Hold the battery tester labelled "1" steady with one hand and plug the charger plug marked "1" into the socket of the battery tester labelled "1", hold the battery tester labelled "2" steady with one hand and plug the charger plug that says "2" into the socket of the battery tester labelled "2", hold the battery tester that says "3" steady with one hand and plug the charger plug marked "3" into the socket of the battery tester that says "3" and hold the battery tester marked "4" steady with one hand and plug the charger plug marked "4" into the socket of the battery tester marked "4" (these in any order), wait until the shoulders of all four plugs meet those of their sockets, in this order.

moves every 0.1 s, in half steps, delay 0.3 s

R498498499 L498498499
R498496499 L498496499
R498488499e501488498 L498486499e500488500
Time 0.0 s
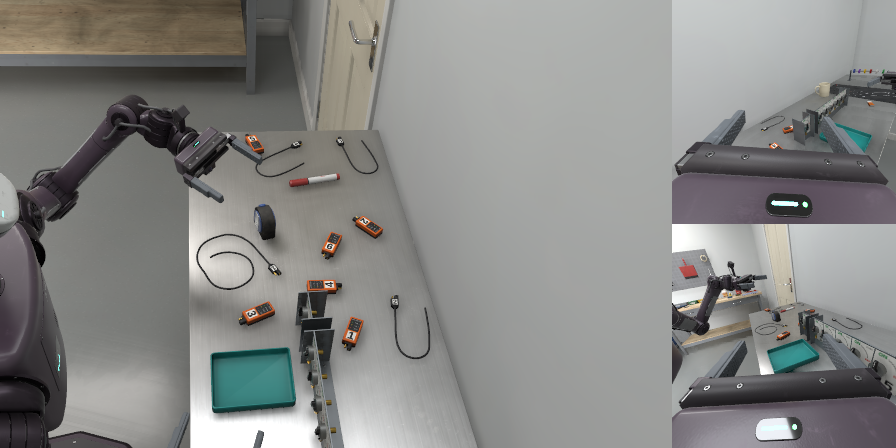C545 R484754382516507598598507484110e407787303 L480734505582507443443521421110e370779529

R498474499e500474500 L496474499e500474500
R496464499e500462500 L496464499e500464500
R496456499e503458499 L498456499e502458501
R498446499e507456498 L498446499e504452506
R498450499e507458498 L498450499e503454503
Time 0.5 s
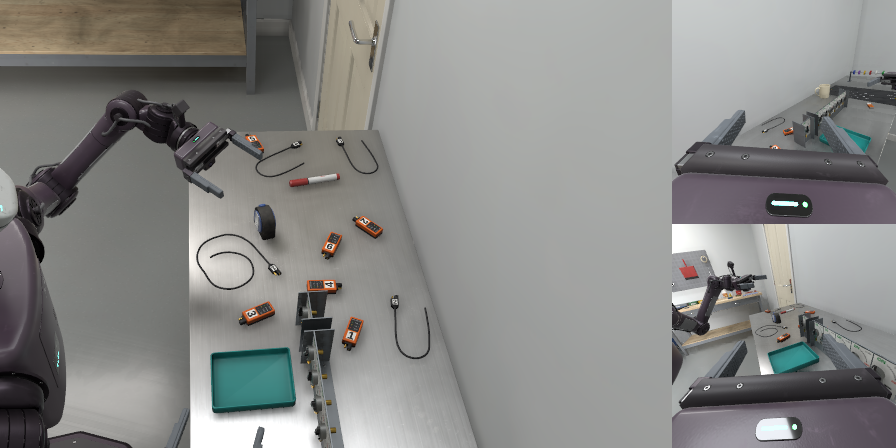C545 R484749382516507598598507484110e407782303 L480729505582507443443521421110e370774529

R498458499e503458499 L498458499e500458500
R498460499e500458500 L498460499e500460500
R498458499e501458498 L496458499e500458500
R498458499e503458499 L496458499e500458500
R498458499e503458499 L498458499e500458500
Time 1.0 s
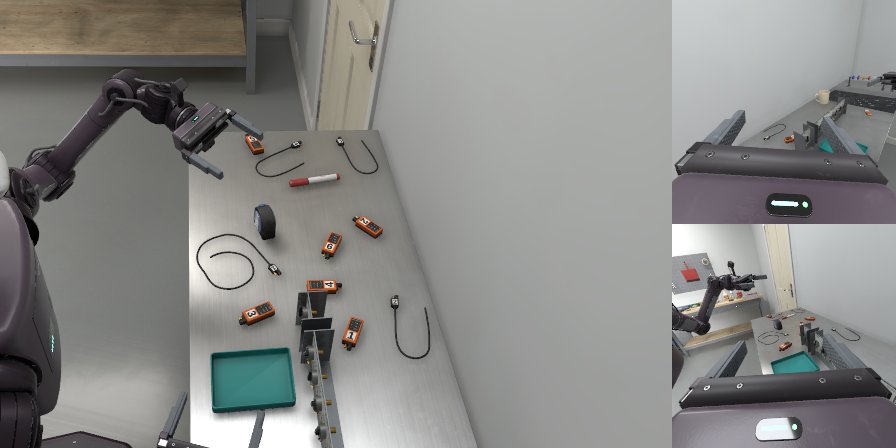C545 R484737382516507598598507484110e408773303 L480717505582507443443521421110e371764530

R498458499e502458501 L498458499e502458501
R498458499e500458500 L498458499e500458500
R496458499e500458500 L498456499e500458500
R496458499e501458498 L496458499e500458500
R499460497e503458499 L496460499e500460500
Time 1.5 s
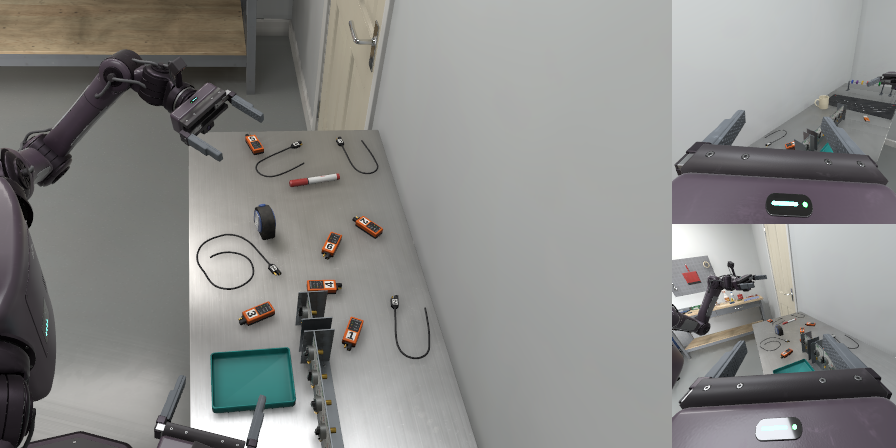C545 R484726382516507598598507484110e408761303 L480706505582507443443521421110e371753530

R498458499e503458499 L498458499e500458500
R498460499e500458500 L498460499e500458500
R498466499e496458500 L498466499e499464497
R498478499e496468500 L496478499e498474495
L496490499
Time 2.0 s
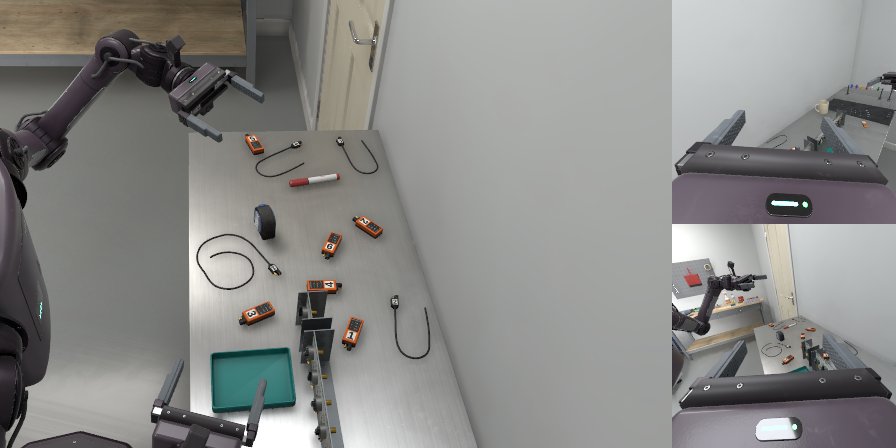C545 R484714382516507598598507484110e408750303 L480694505582507443443521421110e371742530

hold
hold
hold
R496496499
R496496499500500500460 L496498499500500500460
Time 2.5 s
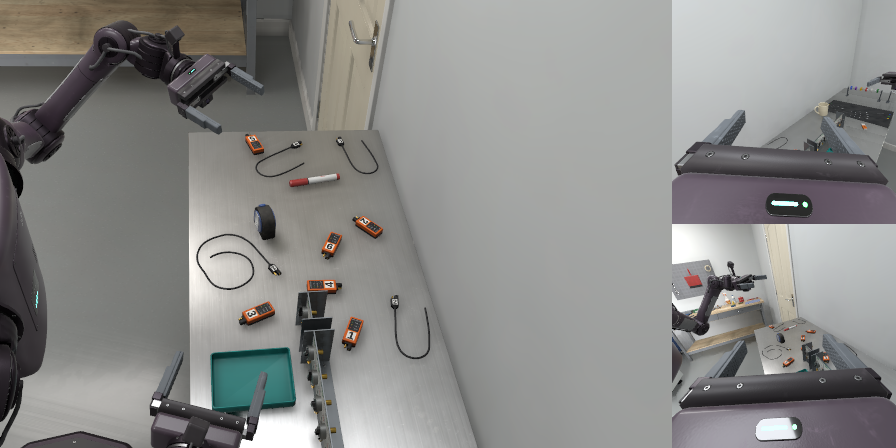C545 R485711382516507598598507484110e407743303 L480691505582507443443521421110e370736529

R496498499500500500460 L498510495500496506460
R498498499500500500460 L497528492501492515460
L495544492500488522500
L495554492500482528500
R496500499501500498460 L495558490499480530460
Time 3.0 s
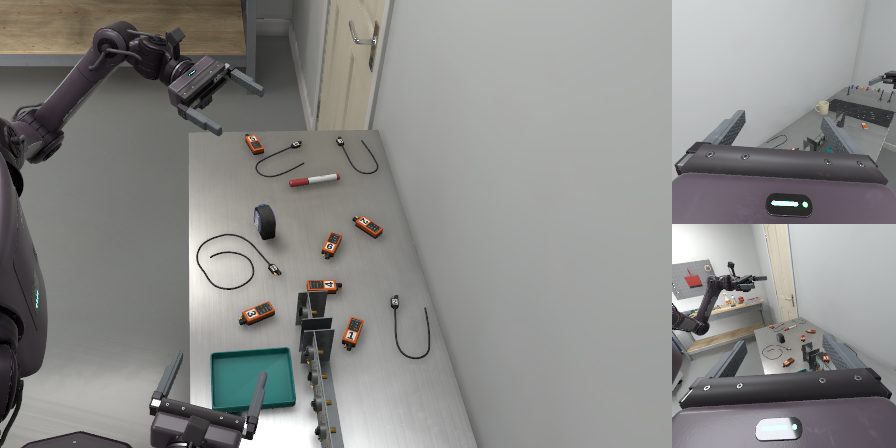C545 R484710382516507598598507484110e407743303 L480693504583510445444518419110e370736529

R496500499501500498460 L495558492500480528460
R498498499500500500464 L494560493500480528465
L494560493500480528500
L494560493500478528500
L495560496500476528500
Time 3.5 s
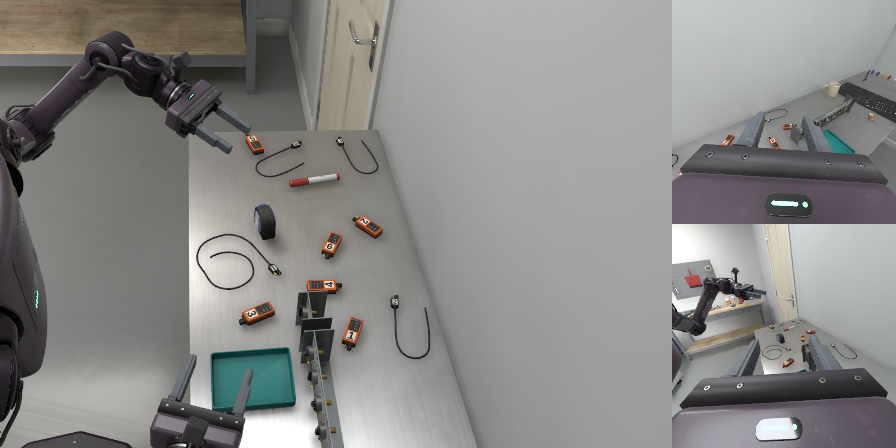C545 R484711382516507598598507484070e407743303 L479708502586532459455505411047e365736529

L495560496499476525500e494468517
L493558495499476525500e491452524
L491558496501476524500e496446526
L493558497501474524500
L493558497500472522500
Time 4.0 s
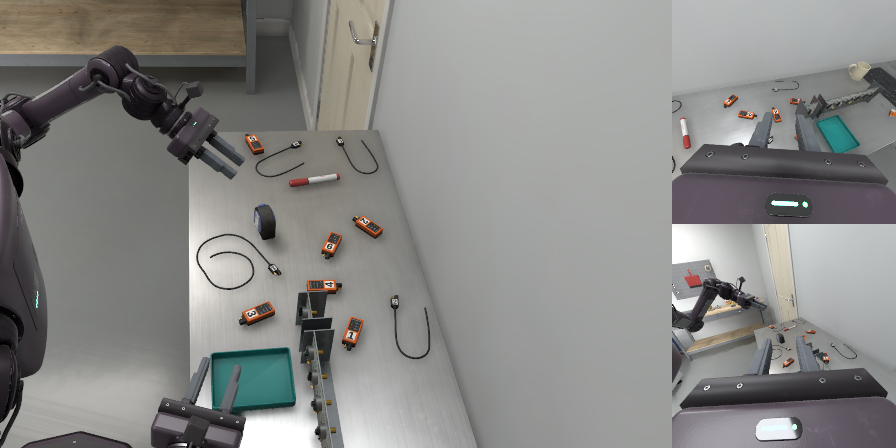C545 R484710382516507598598507484034e407743303 L479725501581553477476495403034e363730532

L492558499500472522500
L490560498502472522500
L492558499503472520500e561508502
L492554499504474519500e560508500
L493548497502476516500e560492500
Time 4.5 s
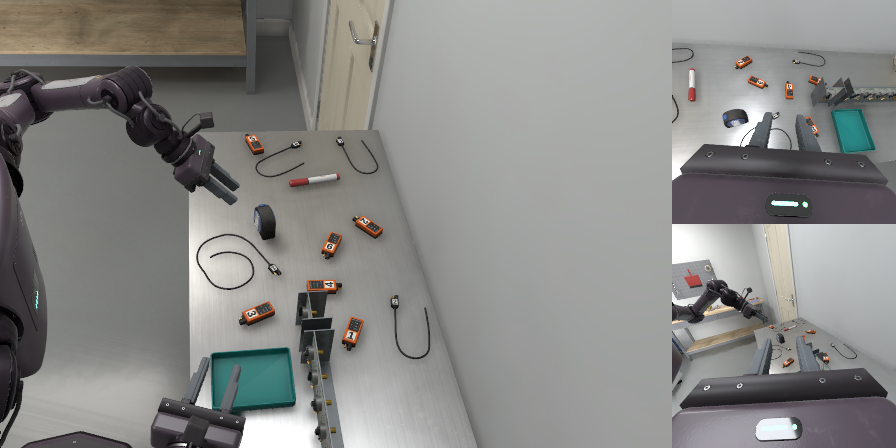C545 R484710382516507598598507484034e407743303 L477742501571570497503493400034e367719537

L493544497503478514500e553468507
L492538499504480512500e548452510
L491528501503486510500e536460507
Le516482502
L496502500499498502500
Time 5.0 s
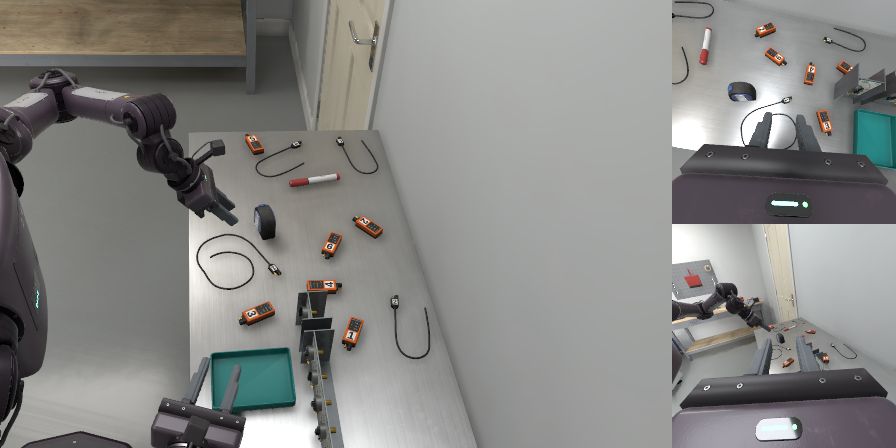C545 R485710382516507598598507484034e407743303 L476756500558580515527498404034e382717538

hold
hold
L498500499
hold
R496498499
hold
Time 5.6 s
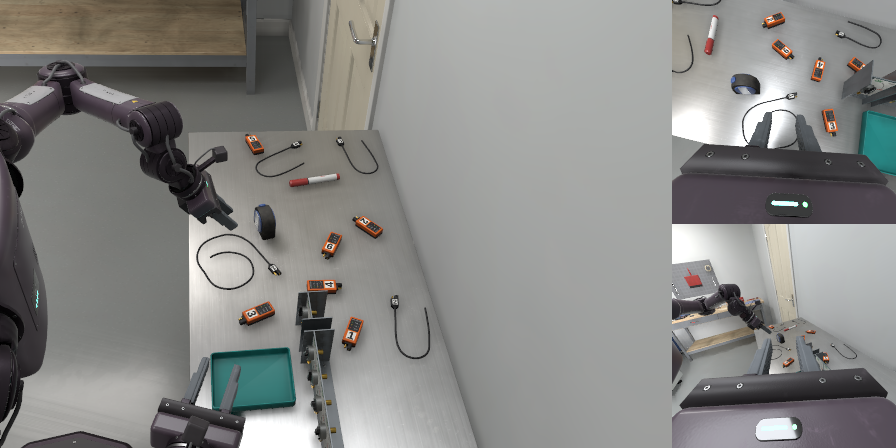C545 R484710382516507598598507484034e407743303 L475759500554582518532500405034e387712539

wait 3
R497498503
R498500510499498502500
R500500517501498503500
R502500522501496503500e522506504
R502500529500494504500e532508506
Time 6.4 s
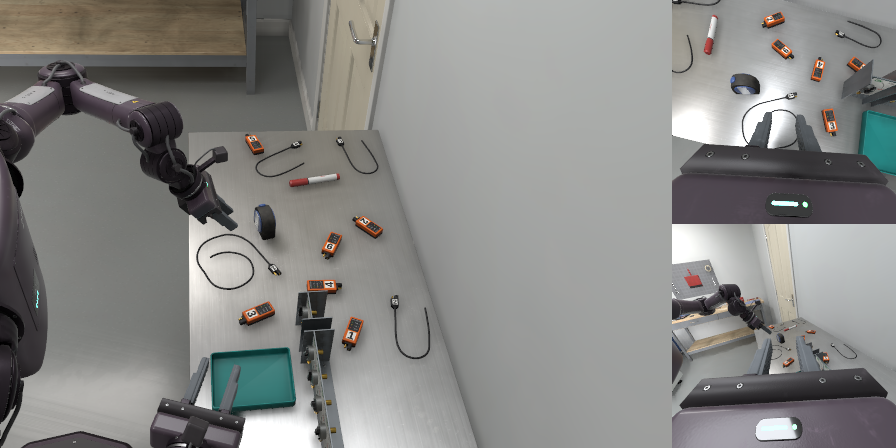C545 R484710382516507598598507484034e407743303 L475759500554582518532500405034e387712539

R502500535500494506500e535506505
R499500540500494506500e536504505
R499500547498494506500e540502507
R498502551495492507500e546500509
R496504556495492507500e550498509
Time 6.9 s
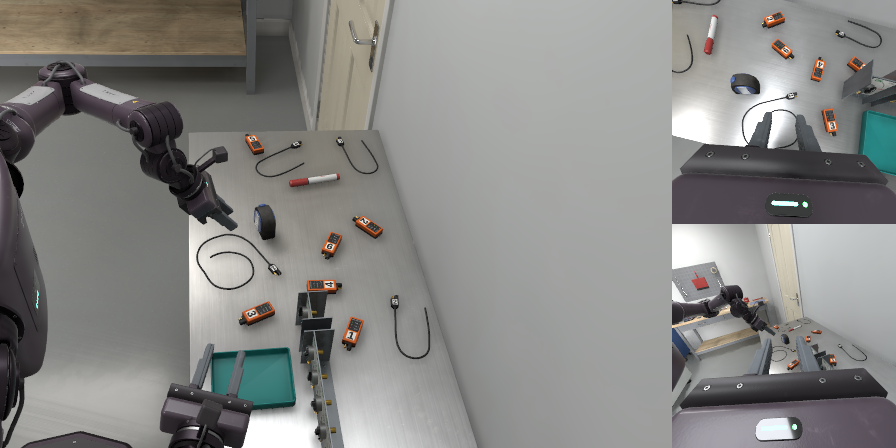C545 R485711389511507599599511488034e413744304 L475759500554582518532500405034e387712539

R494506560495492509500e552496509
R493508562493492508500e556492511
R491510563489492506500e558488511
R487514561486492508500e558484510
R485518561484494507500
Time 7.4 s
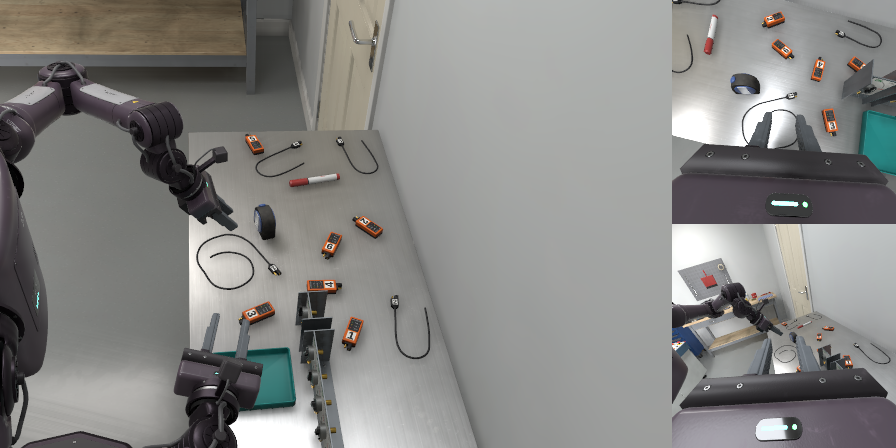C545 R485712404503512599598518495034e426745307 L475759500554582518532500405034e387712539

R486524559483496506500
R486530554480496507500e558472511
R488534549478498507500e555466508
R491538541477502504500e550462509
R493542534476504501500e548460508
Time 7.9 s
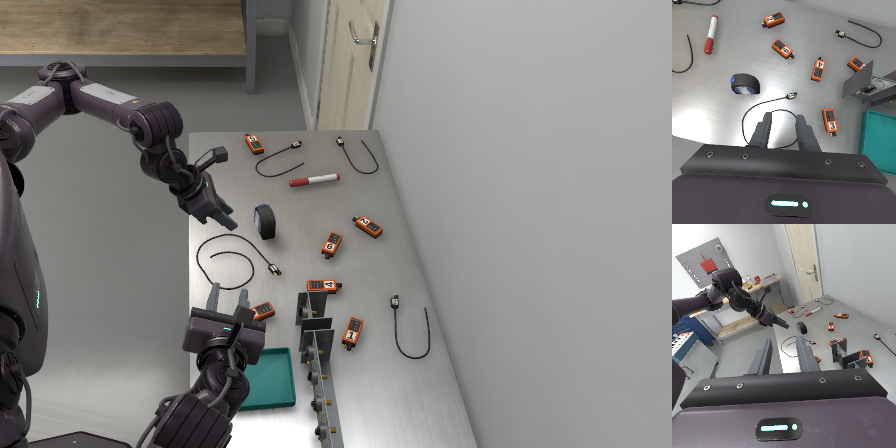C545 R483717422495525597597524498034e441740310 L475759500554582518532500405034e387712539

R496546526474506501500e545458506
R500550517474508501500e541456505
R506550507475510499500e535456505
R513550499475512499500e531456503
R516548491475514497500e527454502
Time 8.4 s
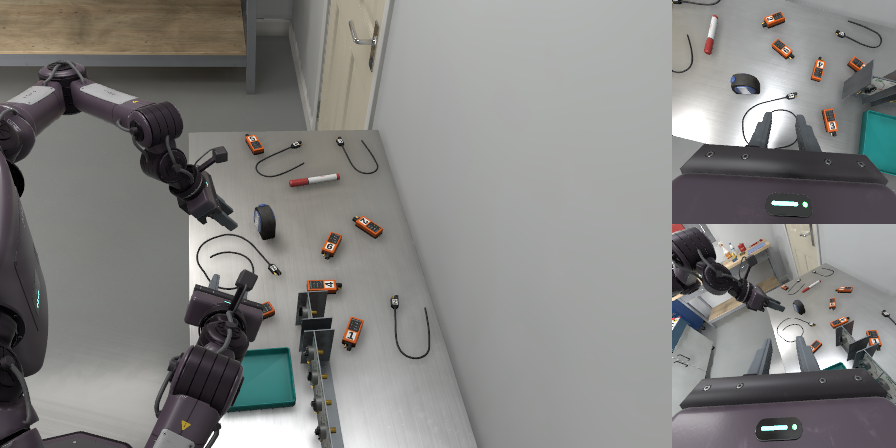C545 R481729433496546589596527491034e455730312 L475759500554582518532500405034e387712539

R521548484476516495500e523456502
R523546479476516495500e519460501
R527542474478516496500e516458498
R529538468481518495500e511462498
R528534466481518493500e509468499
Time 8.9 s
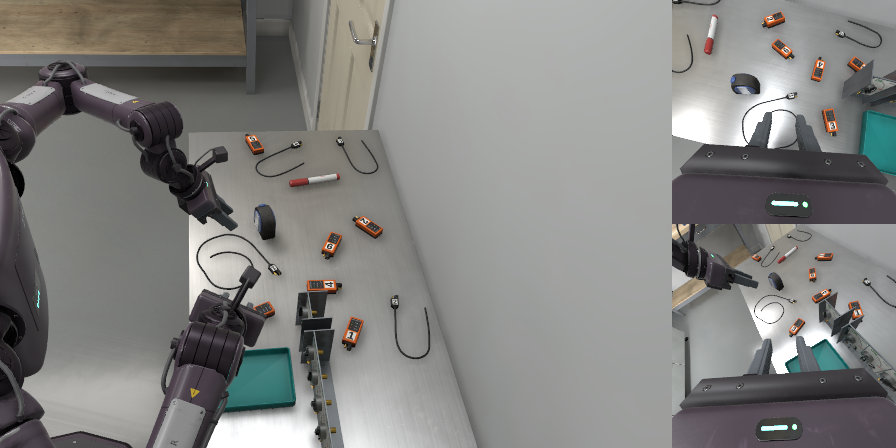C545 R486743433507566575594521473034e462717312 L475759500554582518532500405034e387712539

R526530465483516494500e507470498
R526524465487516495500e503474497
R526520467489516496500e502476494
R523518468489514496500e503478497
R520514471491512496500e503482499
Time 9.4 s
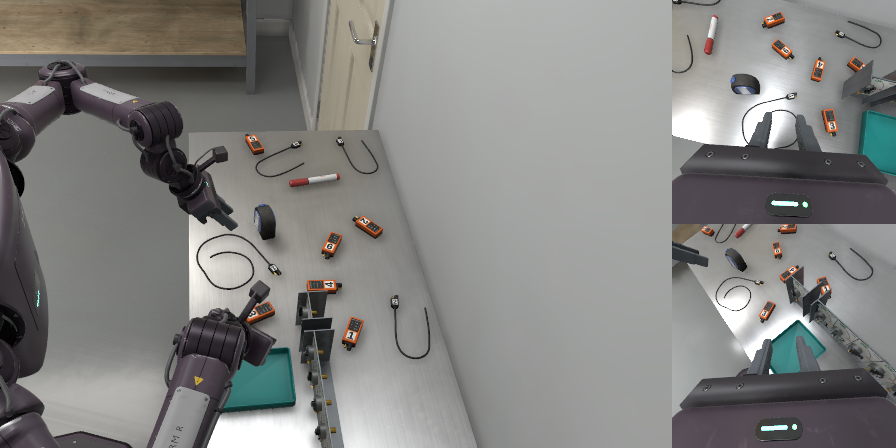C545 R494753424521577560589510456034e465707311 L475759500554582518532500405034e387712539

R516510476493510495500e501486503
R511506483495506496500e501490503
R507504488496504499500e503492503
R504502491496504499500
hold
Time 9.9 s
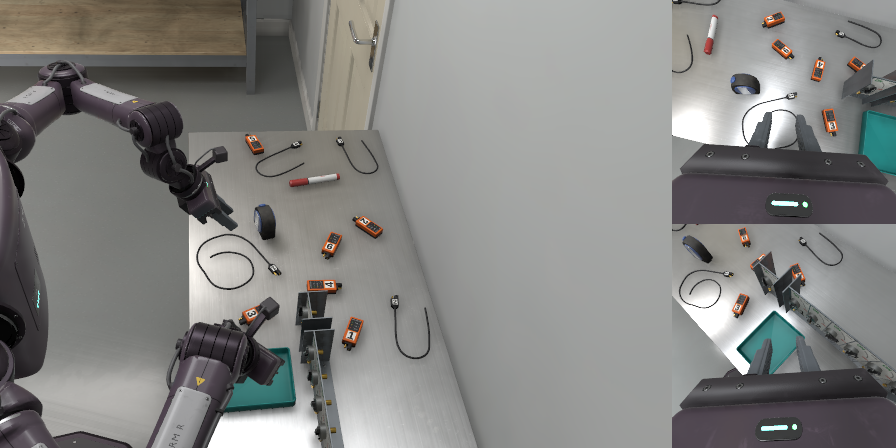C545 R500758416531581549583502444034e465702309 L475759500554582518532500405034e387712539

R498498499500500500500
hold
hold
hold
B501505499
B504514496
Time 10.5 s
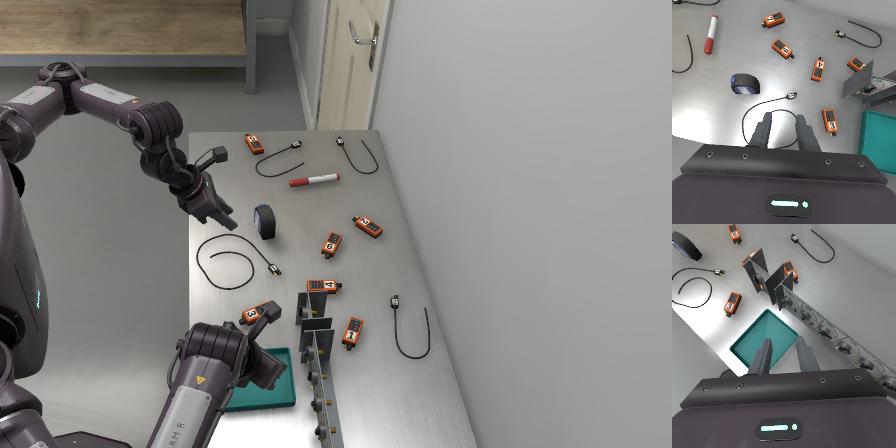C545 R502759414533582547582500442034e465700309 L475759500554582518532500405034e387712539

R497500503 B507525493
B509534491
B511542489
B514549487
B515555485
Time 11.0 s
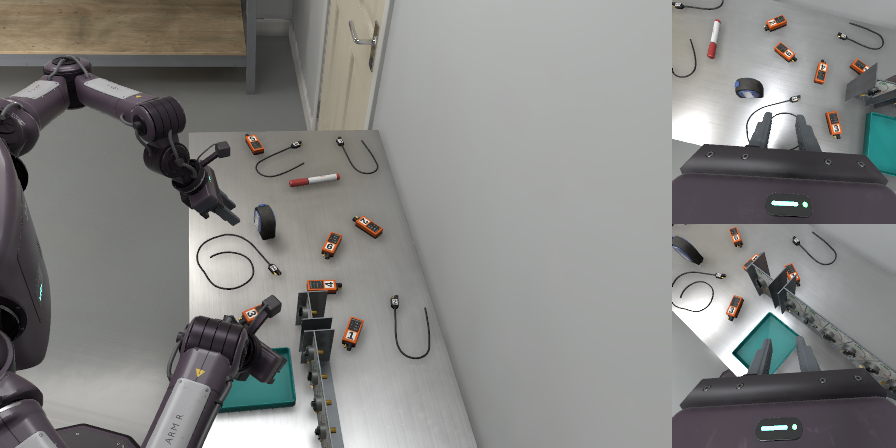C545 R502759421534582546580500441034e463701318 L477758508555582517530500405034e388712549

B516559484
R497498501 B517561484
B517561483
B517561483
B517559484
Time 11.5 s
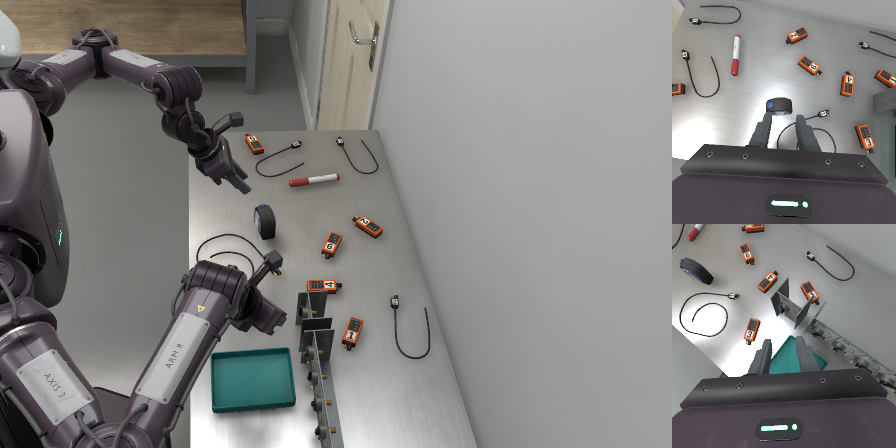C545 R501759444536582544577500437034e458701338 L481759531556582514525500403034e394712573

B515555485
B513550487
B512543489
B510535491
B507525493
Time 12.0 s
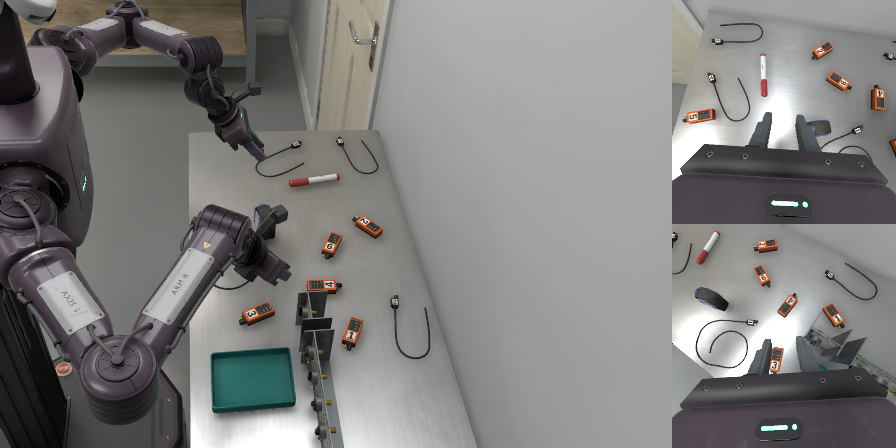C545 R503759470539582542573500432034e453700367 L487759559556582511519500402034e404712606

B504515495
B501506498
hold
hold
hold
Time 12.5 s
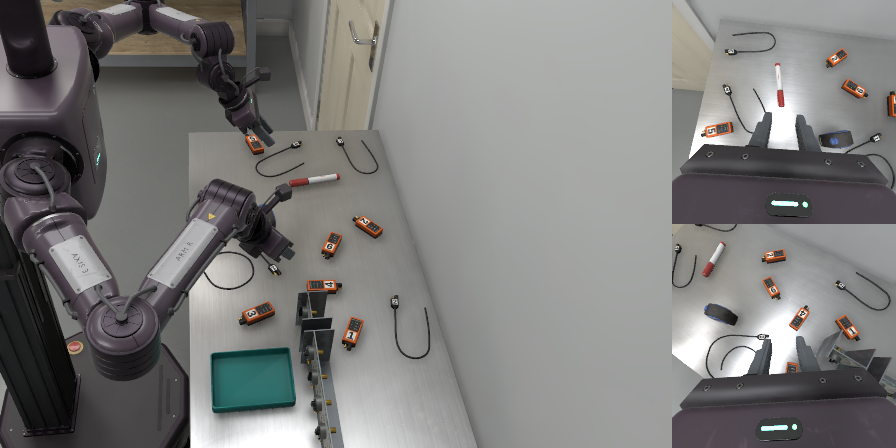C545 R504759482540582541571500430034e450700383 L491759571557582509516500401034e410712622

hold
L507512524494494507500e495488505
L515524546491488512500e492474507
L522528568490484518500e496468507
L527530583487480524500e505474503
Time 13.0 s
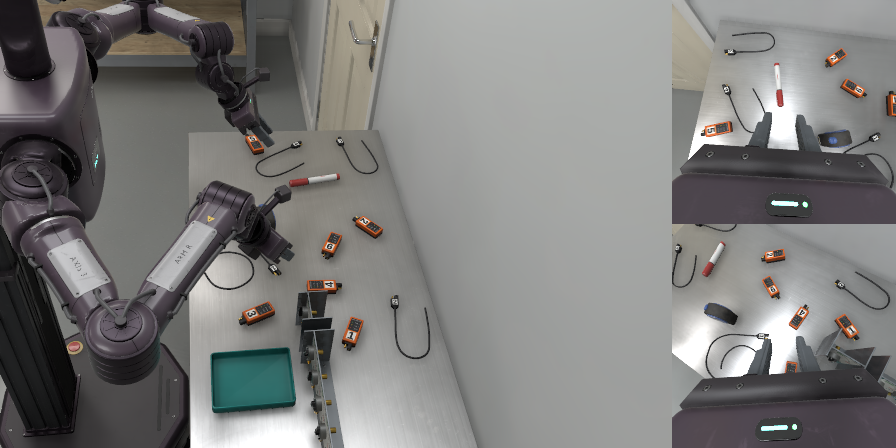C545 R503759481540582541571500430034e451701383 L491759571556582509517499401034e410712623

L530530588484478525500e516474499
L530532588486478526500e530478494
L530532588491476525500e546476487
L527538585491476525500e555476481
L526548579493476525500e565494471
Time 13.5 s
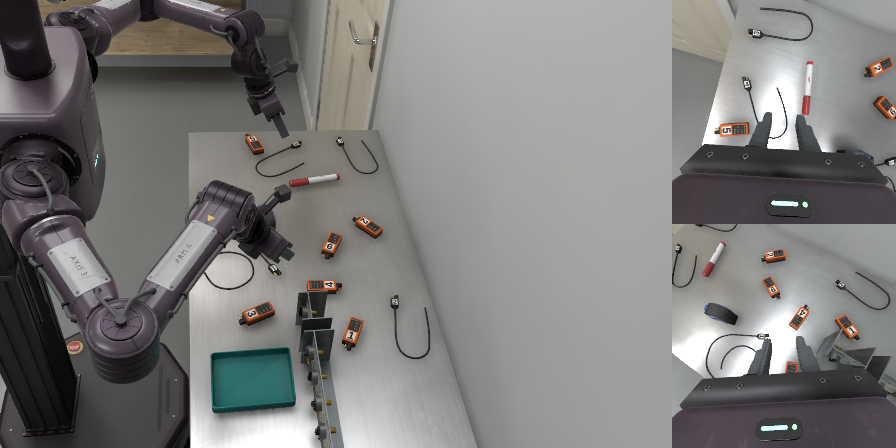C545 R503759481540582541571500430034e451700383 L499768592536593507535493407034e409704624

L520562568495476525500e571504462
L511566543495480522500e566504461
L506556522497484516500
L500530508500490508500
L496508501
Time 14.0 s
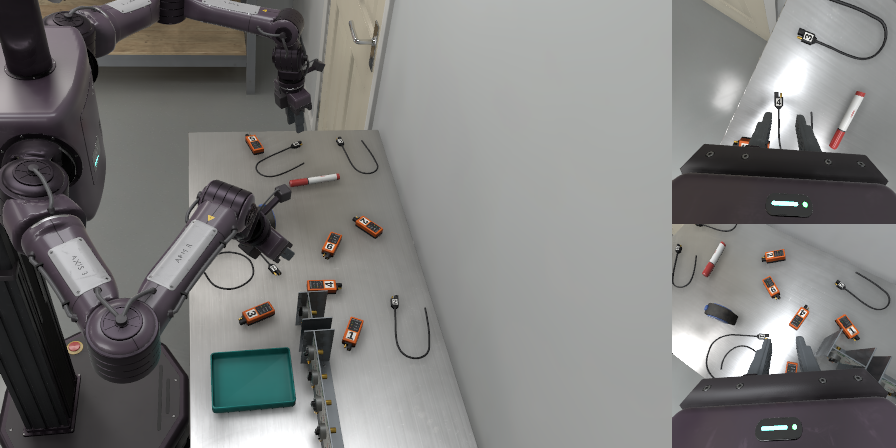C545 R503759482540582541571500430034e451700383 L506782613511599504556497417034e424701618

hold
hold
L498500498
hold
hold
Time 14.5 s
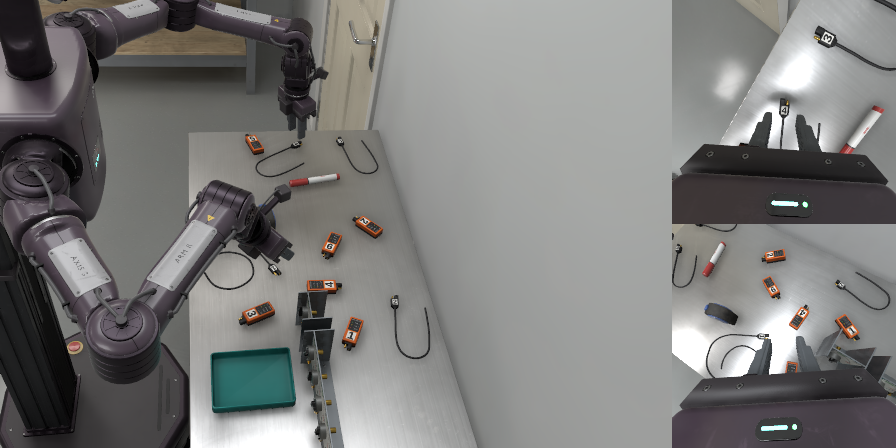C545 R503759481540582541571500430034e450700383 L506788615505600504561500421034e431702614

L497498495
hold
hold
hold
L498520502500502500500
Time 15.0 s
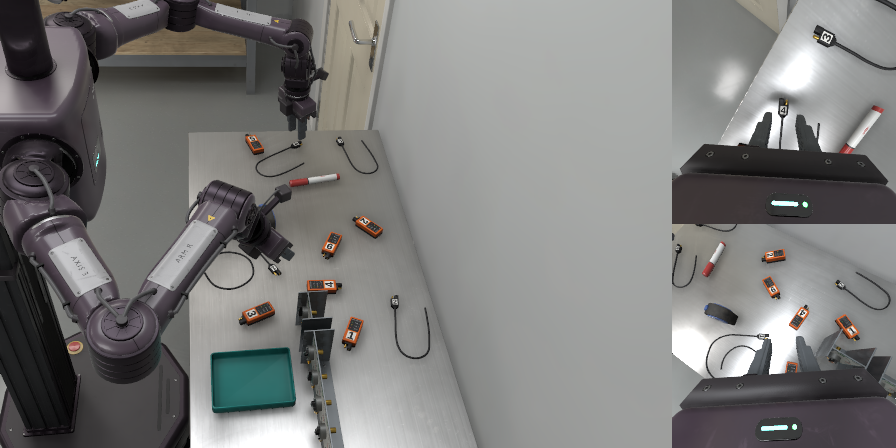C545 R503759482540582541571500430034e451701383 L507788614505600504561500421034e431702614

L498540502500504500500
L498542502500504500500
L500534500
L498528500
L498520500
L498510500
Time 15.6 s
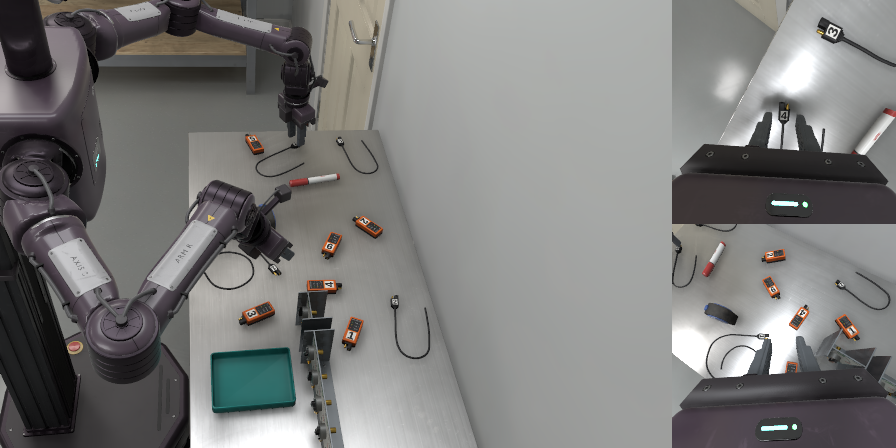C545 R503759482540582541571500430034e451701383 L507795615505600504559500419034e432705613

hold
hold
L498502498500500500466
hold
hold
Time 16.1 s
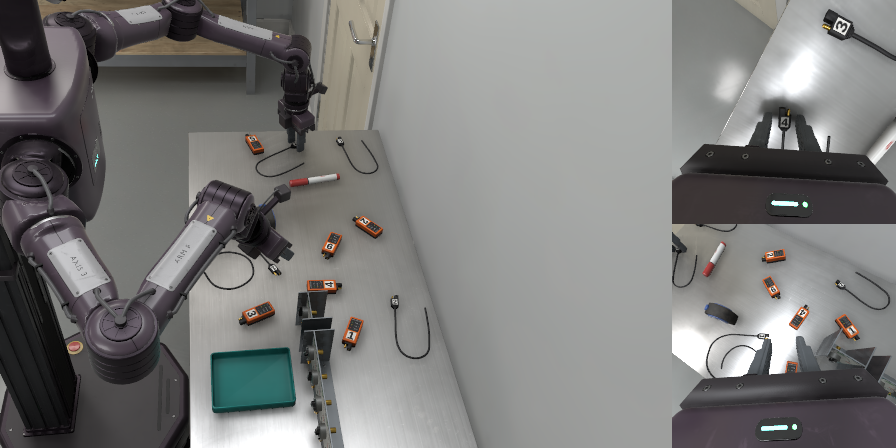C545 R503759481540582541571500430034e451700383 L507799615505600504559500419034e433707612

hold
L498502500
hold
hold
hold
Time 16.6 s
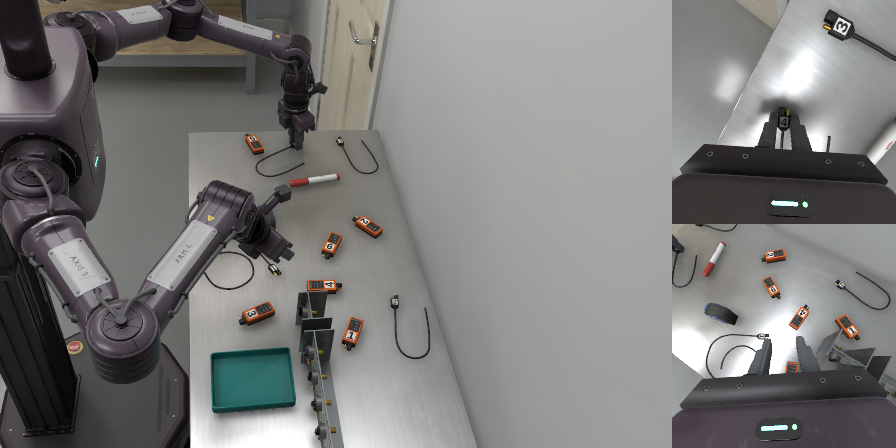C545 R503759482540582541571500430034e451701383 L507799615505600504559500419017e433707612

L498490498
L498474498
L496450497
L489434494
L486422491
L484420488e488456510
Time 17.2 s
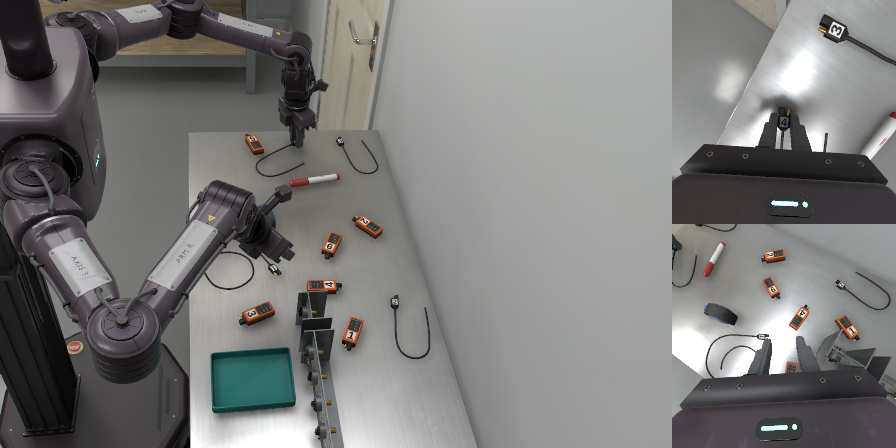C545 R504759482540582541571500430034e451701383 L507796615505600504559500419017e432706612

L482420488e492446509
L482418488e490446508
L482420488e493450503
L484418488e496440497
L484420486e493432494
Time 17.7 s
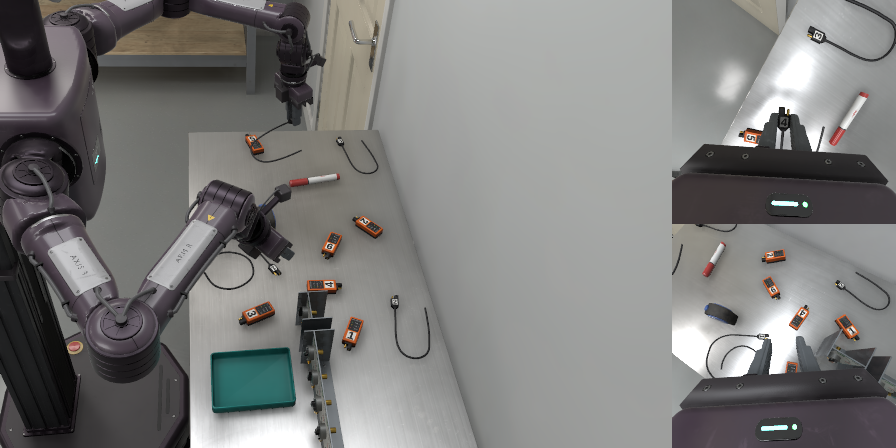C545 R503759482540582541571500430034e450700383 L503775613506600504559500419017e428695617

L482424486e491434492
L488452491e495460493
hold
hold
hold
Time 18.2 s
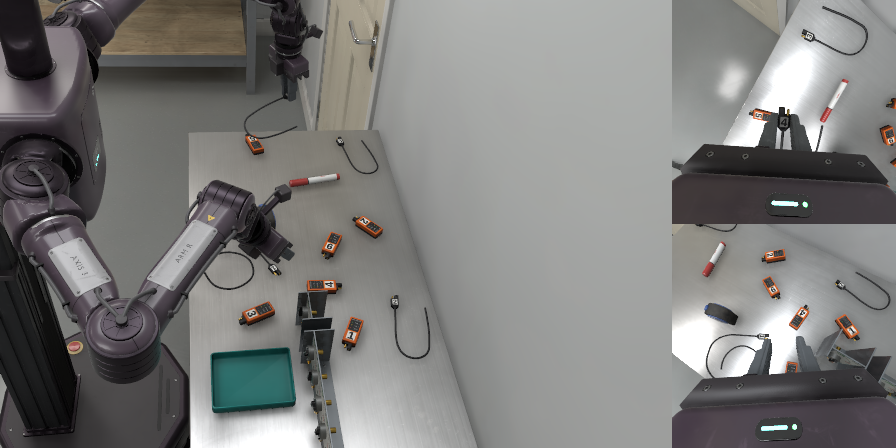C545 R503759481540582541571500430034e451700383 L499753610506600504559500419017e423677617

hold
hold
L494496499
hold
L496496499
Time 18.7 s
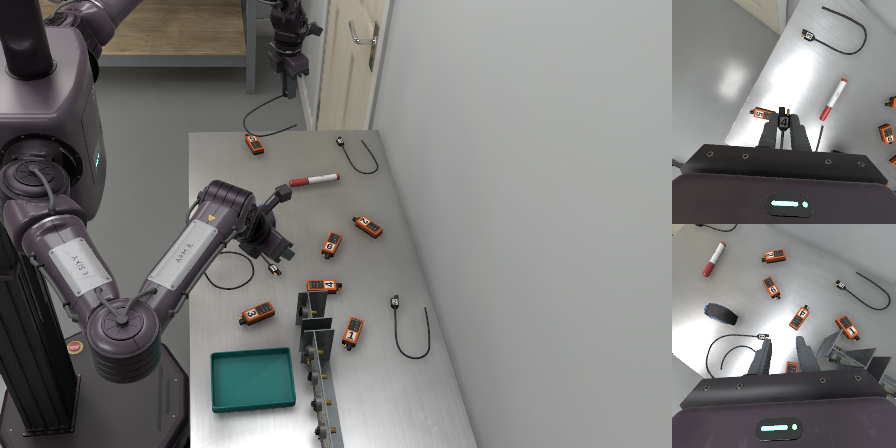C545 R504759482540582541571500430034e451701383 L499754610505600504559500419017e423677617

hold
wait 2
B500500497
B499502488
B499505476
B499507463
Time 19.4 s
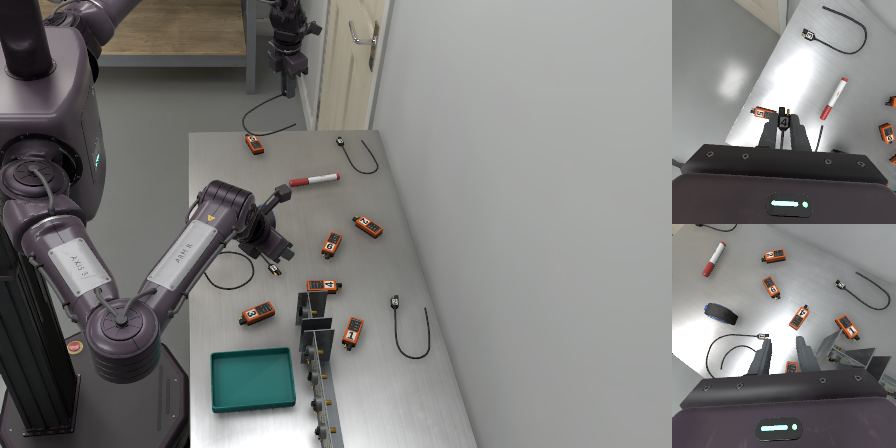C545 R503759482540582541571500430034e451701383 L499753610505600504559500419017e423677617

B498509452
B498511443
B498512436
B498513430
B497514427
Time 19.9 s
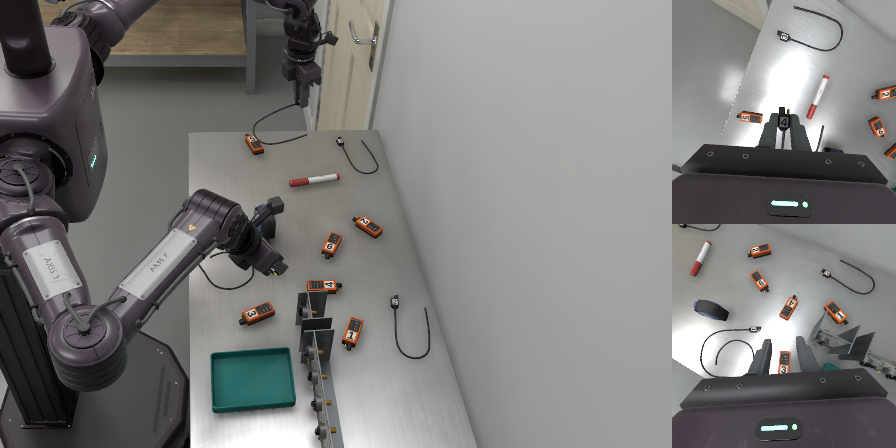C545 R500759471544582536563500423034e437700379 L510753599506600503550500413017e435677614

B497514425
B498514426
B498514430
B498513436
B498511444
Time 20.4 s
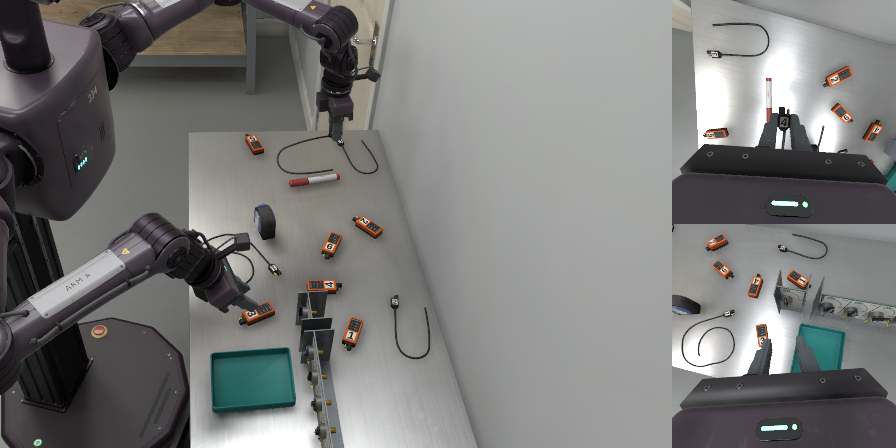C545 R488759446552582523540500409034e402700374 L531753567506600502525500403017e463677602

B499509453
B499506464
B499504475
B499502488
hold
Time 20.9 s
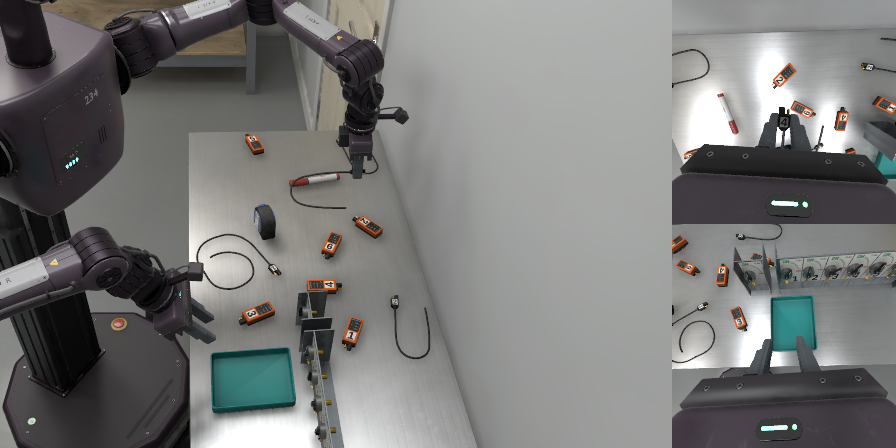C545 R471759428556582510517500401034e369701379 L542753535507600500501500400017e486677584

hold
hold
hold
hold
R503502510500500500514 L489496501500490500500
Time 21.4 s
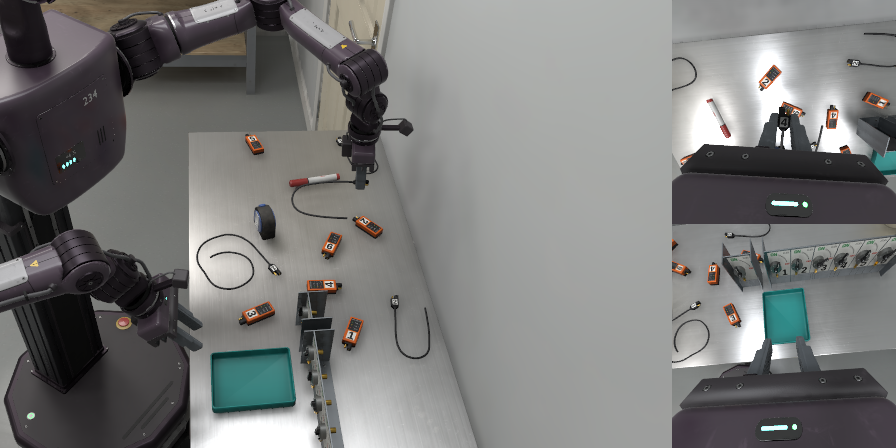C545 R468759426557582508514500401034e366701380 L543753530507600500498500400017e487677582

R510506520501500497500 L483494502498480501500e496484500
R516510528 L479492503498472501500e492474502
R518512533 L475488503498466501500e492474502
R520514537501500497500 L474490501498464501500e492476502
R520514537500500496500 L474490501497464504500e494484501
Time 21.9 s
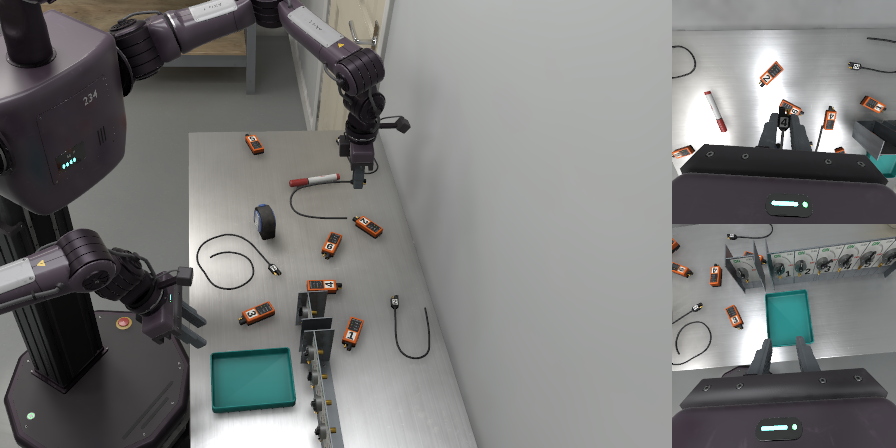C545 R470760428557581508514500401034e368701380 L541753530506600500508499400017e487676583

R520512537500500496500 L472488498497464504500e494488501
R520510537 L474488497498464501500e494484501
R517510536500500496500 L474486497498464501500e496486497
R518510538 L475486494499464503500e498492496
R518510538501500497500 L475488490499464503500e498488492
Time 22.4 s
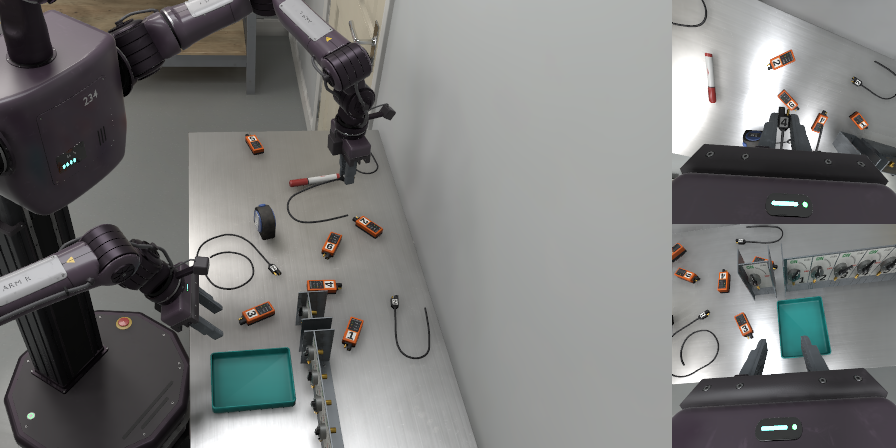C545 R476764438559580508514500401048e379705382 L535750530505600500541498409017e484670586

R518510538501502497500 L478486486498464501500e499484489
R517510536500502496500 L481486485498464501500e501488488
R517510536500500496500 L482488482499464503500
R518510538 L485492478499464503500
R518510538501500497500 L490494476499464503500e505484473
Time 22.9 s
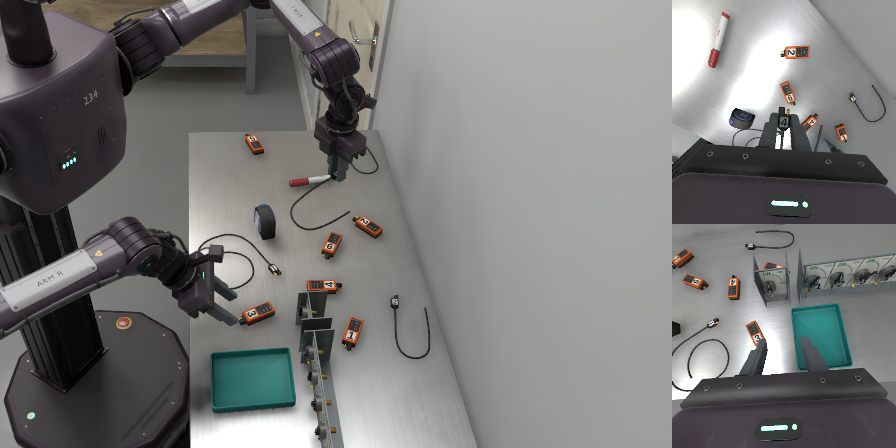C545 R482767449562578508513500401048e389708385 L529747528504600500570497429017e482667586

R518510538501500497500 L495498476499464503500e506482471
R517510536500500496500 L499500474498464501500e510492471
R517510536500500496500 L499504476500464500500
R517512536501500497500 L502506477500464500500
R517510536501500497500 L504508476498464501500
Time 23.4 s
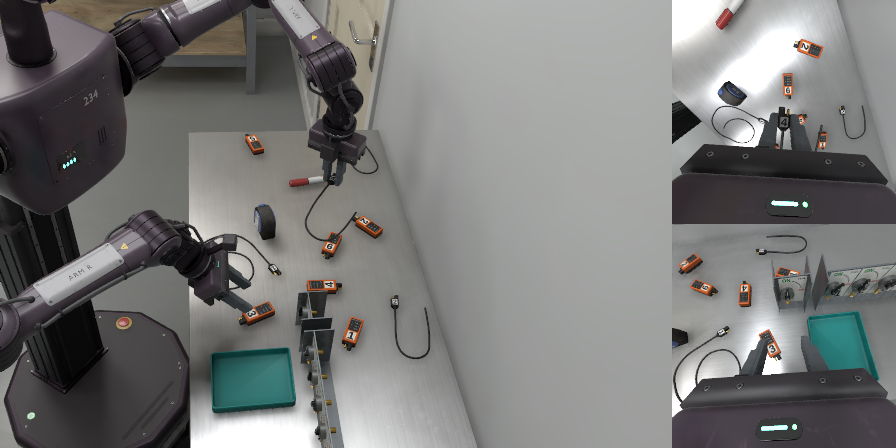C545 R488770459564577508513500401048e399712390 L527746521501600500590499457017e483664582

R517510536501500497500 L505510478498464501500
R519512535500500496500 L506510480499464503500
R519512535500500496500 L506512480501464502500
R521512534 L504514480500464500500
R521512534503500496500 L504514480500464500500
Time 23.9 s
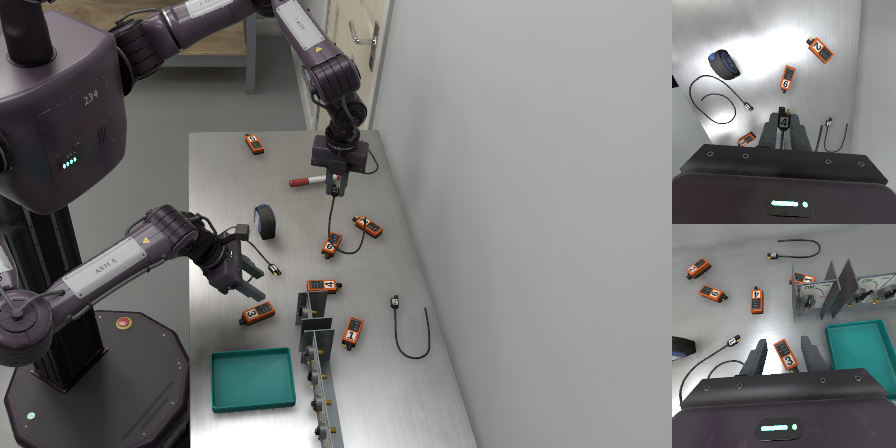C545 R494774469566575509513500401048e408716397 L529748515500600500600500491017e486665576

R520514532 L506514484498464501500
R520516532500500496500 L506514484499464503500
R522514532 L506514484501464502500e509508469
R523516529501500497500 L506516484501464502500e508506470
R524518526500500496500 L506516484500464500500
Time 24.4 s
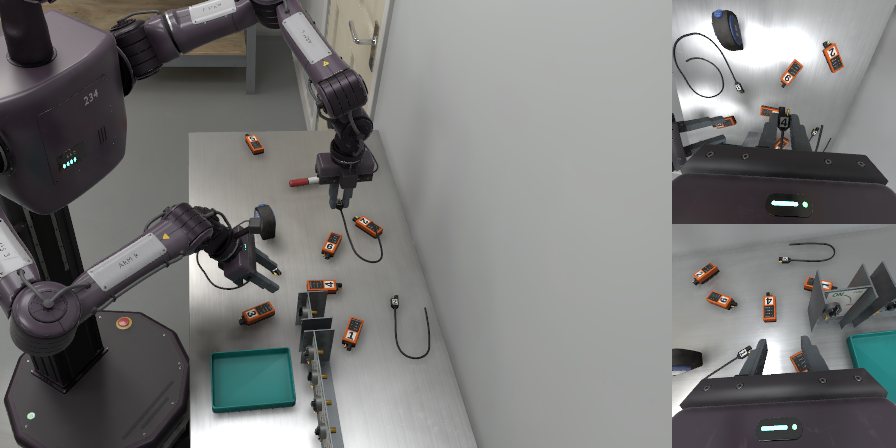C545 R501778479568573509513500401048e415719404 L531753510499600499597501526017e489668570

R525520524500500496500 L505518487500464500500
R526522521501500497500 L505518487501464502500
R527524518501500497500 L505518487501464502500e508510470
R523520511501500497500 L506518486501464502500e505502469
R516514506501500497500 L506516488501464502500e506508471
